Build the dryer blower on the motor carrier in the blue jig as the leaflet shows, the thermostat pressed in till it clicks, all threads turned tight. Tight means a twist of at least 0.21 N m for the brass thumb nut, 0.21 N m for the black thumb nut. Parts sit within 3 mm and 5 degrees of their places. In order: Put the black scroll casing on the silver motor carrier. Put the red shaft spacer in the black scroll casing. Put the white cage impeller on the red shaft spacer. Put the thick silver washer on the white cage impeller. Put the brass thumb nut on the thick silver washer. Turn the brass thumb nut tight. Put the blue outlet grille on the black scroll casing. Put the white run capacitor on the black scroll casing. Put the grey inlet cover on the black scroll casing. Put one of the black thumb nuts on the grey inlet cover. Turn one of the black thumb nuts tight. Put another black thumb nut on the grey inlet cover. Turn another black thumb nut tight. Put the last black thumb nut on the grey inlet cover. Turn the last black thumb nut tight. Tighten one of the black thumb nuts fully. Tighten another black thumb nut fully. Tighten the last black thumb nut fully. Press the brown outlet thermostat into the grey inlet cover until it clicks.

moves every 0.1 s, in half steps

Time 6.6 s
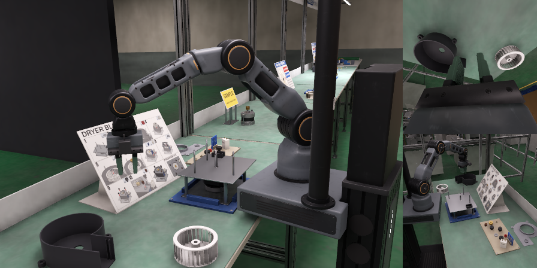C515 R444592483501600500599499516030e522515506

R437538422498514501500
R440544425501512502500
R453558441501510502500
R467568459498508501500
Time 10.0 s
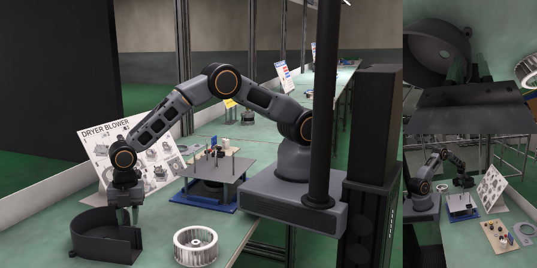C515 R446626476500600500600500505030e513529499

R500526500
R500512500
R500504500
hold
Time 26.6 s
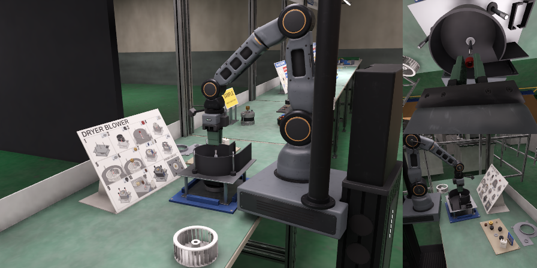C515 R510592551501600499543500590018e572490524

R501508502
R501516502
R499520503
R499520503
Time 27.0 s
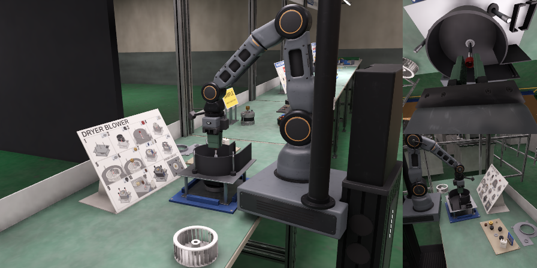C515 R510594552501600499543500590018e570490525

R500518500
R500518500
R500518500
R500520500
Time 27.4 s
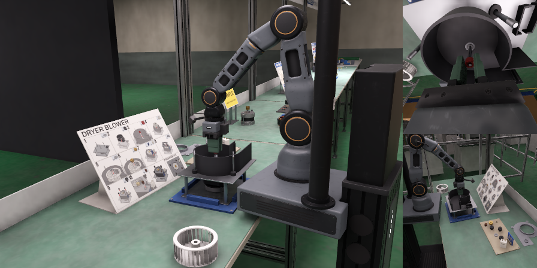C515 R510599552501600499543500590018e567491526

R500520500
R500522500
R500532500
R500542500
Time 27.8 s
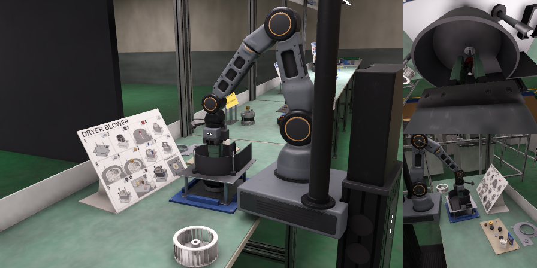C515 R511605552501600499543500590018e563491528

R498542501
R498538501
R498524501
R498512501
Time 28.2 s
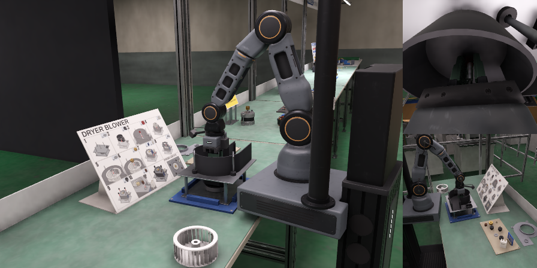C515 R511612552501600499543500590018e556493531

hold
hold
R498504501500500500510
hold
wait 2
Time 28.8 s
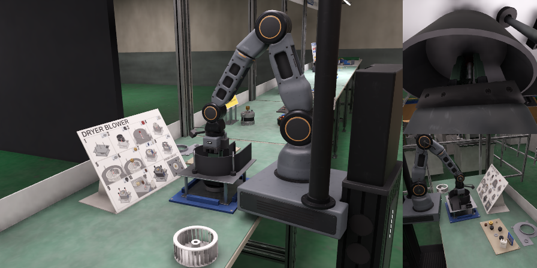C515 R511612552501600499543500590018e556493531

hold
hold
hold
hold
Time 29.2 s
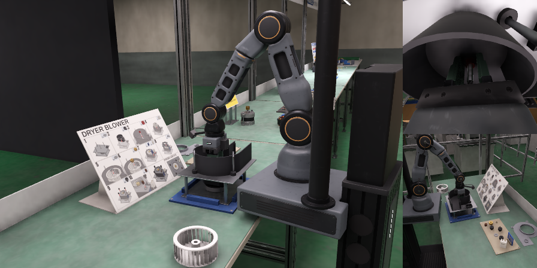C515 R510612552501600499543500590028e556494531

R502486499
R502468499
R500442500
R500418500
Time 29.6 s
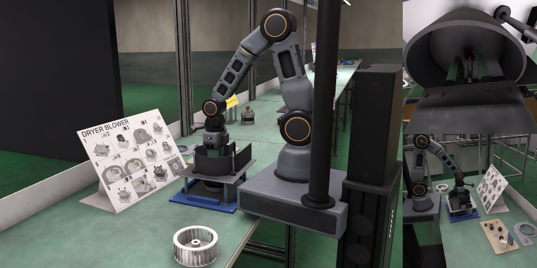C515 R511606552501600499543500590028e562492529

R500400496500498500500
R496400484500494500511
R486428454500482500500
R475462422500470500500
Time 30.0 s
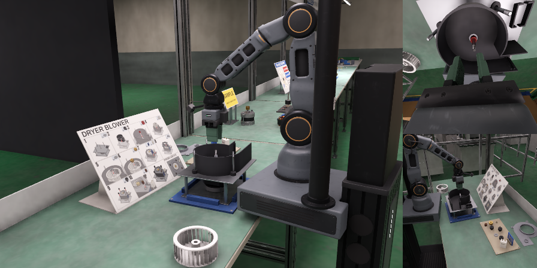C515 R509586547500600500538500593033e576490522

R468494403500464500500
R468516399500462500500
R469528396498462501500
R471528395498462501500
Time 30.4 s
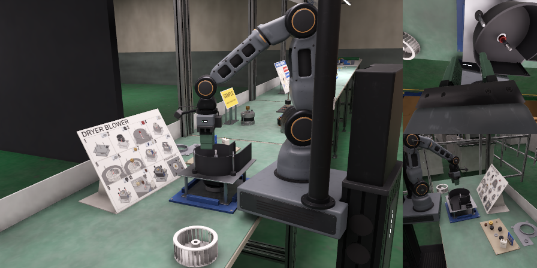C515 R503588526500600501511499599039e573490522

R475528394498464501500
R479528392498466501500
R483528393498468501500
R487528391497468499500
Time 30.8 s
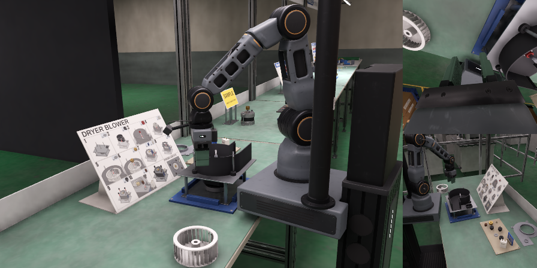C515 R498594503500600501486499599039e564491518

R489528390498468501500
R491528392498470501500
R493528391498472501500
R493530389498472501500
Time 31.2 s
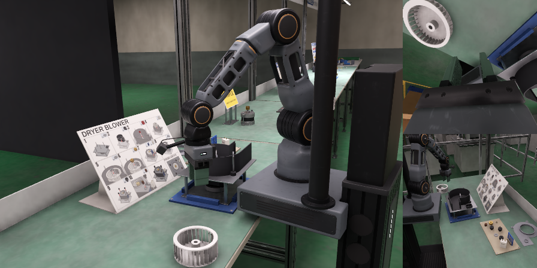C515 R496599480500600501464499593039e554494510

R491532392497472499500
R494536397497472499500
R497552415498478501500
R498566434500484500500
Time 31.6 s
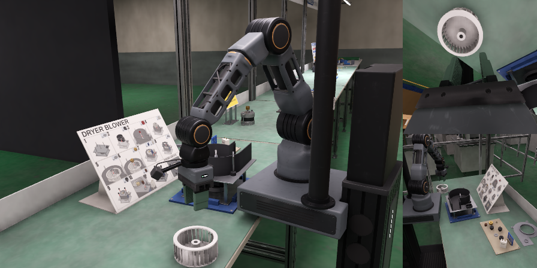C515 R494608459500600500447500585039e545501497

R498566462500490500500
R498556484
R500534494498498501500
R501518497
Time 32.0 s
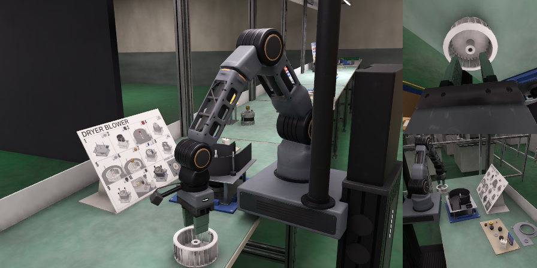C515 R494619454500600500443500582039e539507491

hold
hold
hold
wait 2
R498512501
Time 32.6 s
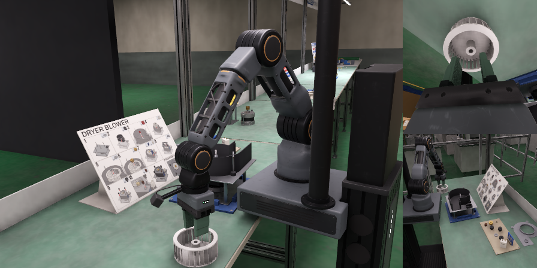C515 R494620454500600500443500582039e539507490

R496528501
R496544501
R498554501
R498550501
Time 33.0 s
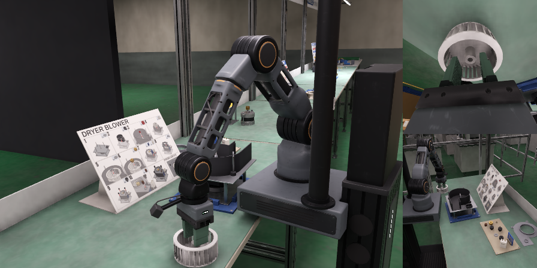C515 R494628454500600500443500582039e535512487

R498540501
R500526500
R500514500
hold
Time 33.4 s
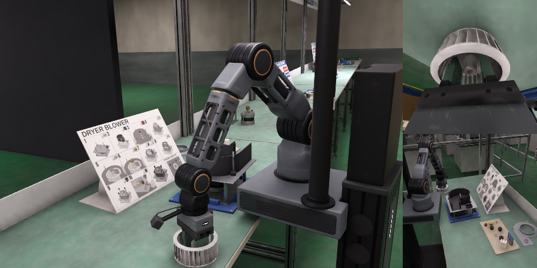C515 R493635454500600500443500582039e532515485

hold
R500498500500500500461
hold
hold
hold
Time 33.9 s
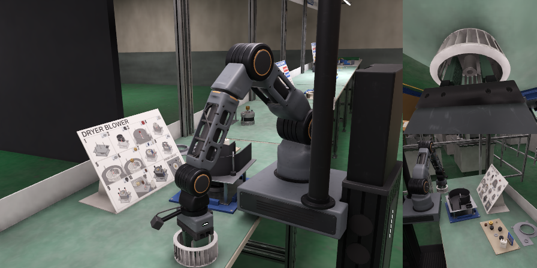C515 R493635454500600500443500582032e532515485

hold
hold
hold
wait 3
R500488500
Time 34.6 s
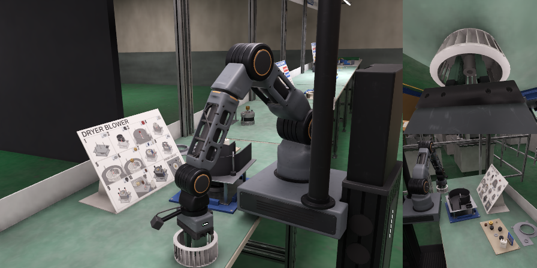C515 R493635454500600500443500582023e532515485

R501470502
R502444506
R502420510500502500500
R502406521500506500500
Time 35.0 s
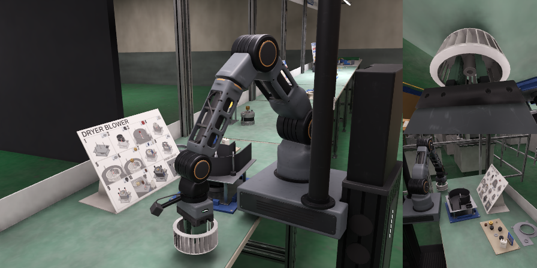C515 R494624455500600500444500583023e537509490

R503402535500510500500
R504410552501514497500
R505418567501516497500
R506432581500520500500
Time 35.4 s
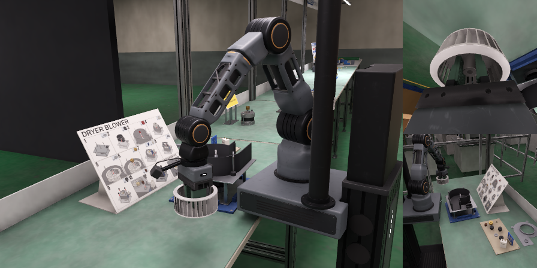C515 R494604465500600500452500588023e548498502

R507444594500524500500
R508458600502526499500
R506468603502528499500
R507472605502528499500
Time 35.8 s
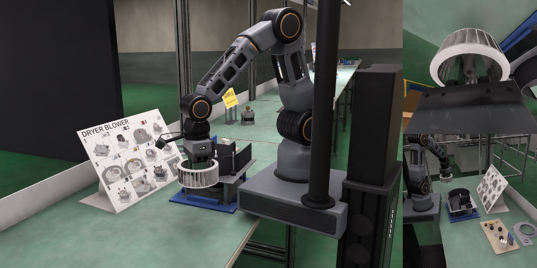C515 R496594486500600499469501595023e558493513

R510472606502528499500
R513472604503530501500
R515474604503530501500
R518474605502532499500
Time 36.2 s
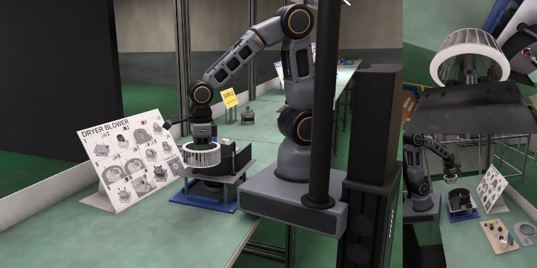C515 R499588508499600500490500600023e569490520

R522474605502534499500
R526474604502534499500
R527474601502536499500
R528474603502538499500
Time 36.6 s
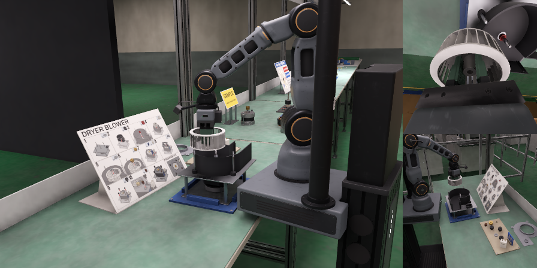C515 R503583528500600499513501599023e578490522

R531480600502538499500
R527504590502534499500
R521532575502526499500
R512548547502516499500
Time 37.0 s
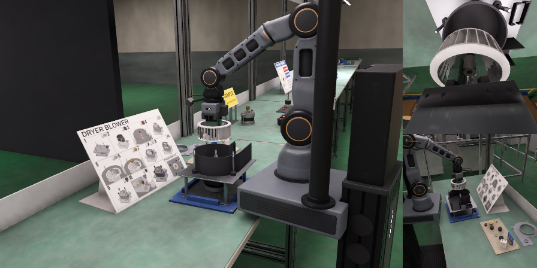C515 R510583549500600500540501592023e578490521

R506546519502508499500
R502532506
R501516502
R500506500
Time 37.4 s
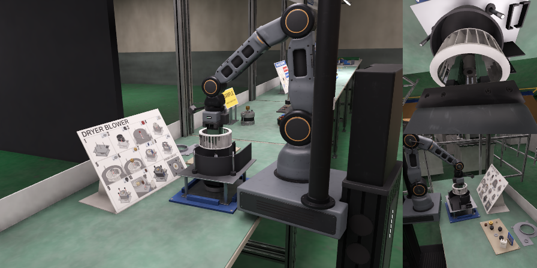C515 R511590552500600500543500590023e574490523

hold
hold
hold
hold
R500508500
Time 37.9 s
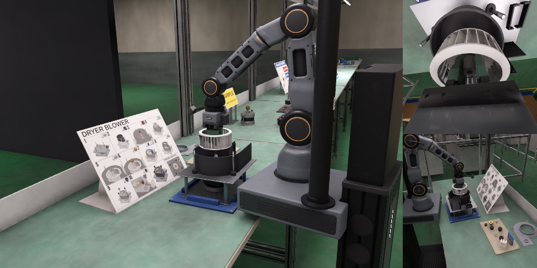C515 R511590552500600500543500590023e573490523

R500518500
R500522500
R500520500
R500518500
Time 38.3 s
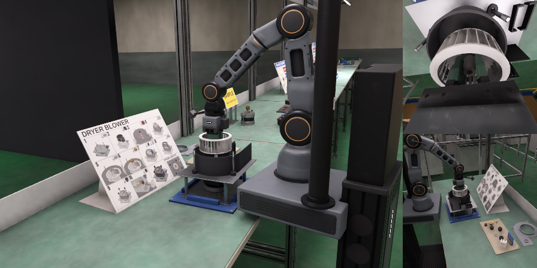C515 R510594552500600500543500590023e571490525

R500518500
R500520500
R500520500
R500524500
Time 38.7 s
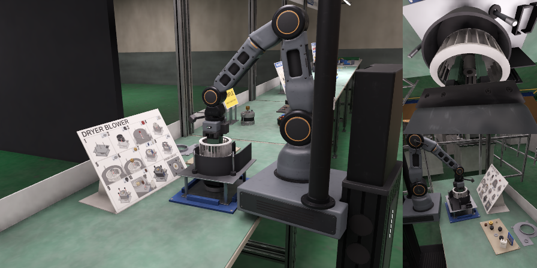C515 R510599552500600500543500590023e567491526

R500528500
R500536500
R500538500
R500526500501500502500
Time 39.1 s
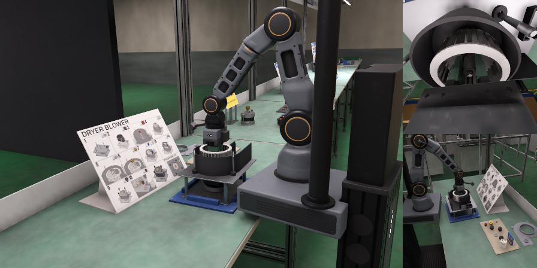C515 R511606552500600500543500590023e562492529

R500512500
R500504500
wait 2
R500502500500500500511
hold
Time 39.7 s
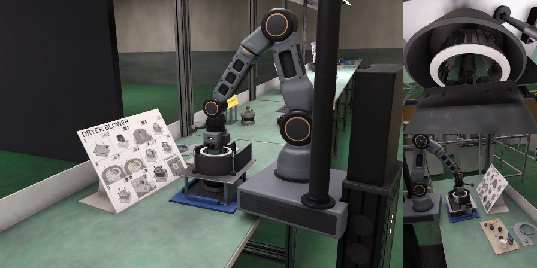C515 R511608552499600501543500590023e561492529

hold
hold
R500500500
hold
hold
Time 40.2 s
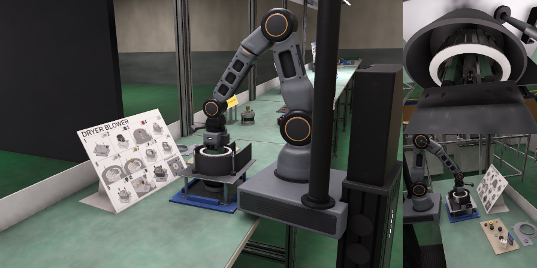C515 R511608552499600501543500590034e560492529

hold
R500486500
R500468500
R501442502
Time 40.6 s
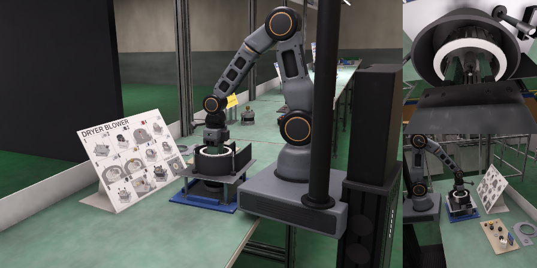C515 R511603552499600501543500590034e563491528

R503424507500504500500
R512422530498522501500
R521436558497542499508
R529470583499558498500
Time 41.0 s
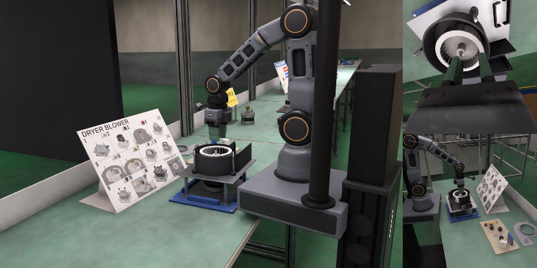C515 R514588560499600500561501579034e574490524

R532502597499568498500
R528520603499570498500
R521524606499566498500
R513524609502562499500
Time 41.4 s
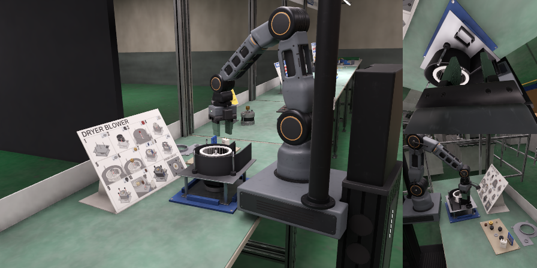C515 R519591579499600499589501545042e568491531

R507524609502556499500
R500524608502552499500
R497524611502552499500
R496522609502550499500
